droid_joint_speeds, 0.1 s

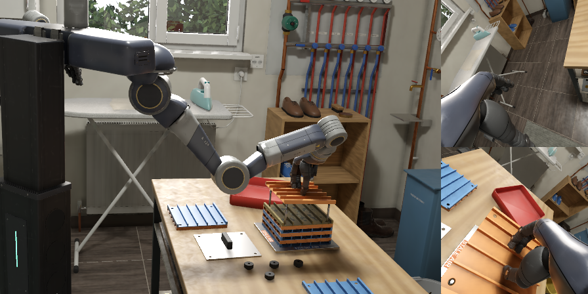R joints 54 49 -11 61 48 -108 -78, 464 -478 159, -3 3 -100, 67 74 0, 29, tips 15 24 124, 24 67 125, 6 68 125, -10 42 56, -22 42 51. L joints -94 -66 144 125 79 -113 18, 336 357 364, 0 0 -100, -100 0 0, 96, tips 15 12 123, 21 -106 124, 4 -106 125, -13 -107 122, -28 -104 102. Torso joints 658. Base. Camera -1060 -1127 746, 82 50 -28, 54 -84 6

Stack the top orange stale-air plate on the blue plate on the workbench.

[0.01, 0.00, 0.02, 0.08, 0.02, -0.03, 0.01, 0.86, 0.000, 0.000, 0.000, 0.000, 0.000, 0.000, 0.000, 0.000, 0.000, 0.000, 0.000, 0.000, 0.000, 0.000, 0.000, 0.00, 0.00, 0.00, 0.00, 0.00, 0.00, 0.01, 0.00, 0.000, 0.000, 0.000, 0.000, 0.000, 0.000, 0.000, 0.000, 0.000, 0.000, 0.000, 0.000, 0.000, 0.000, 0.000, 0.000, 0.000, 0.000, 0.00]
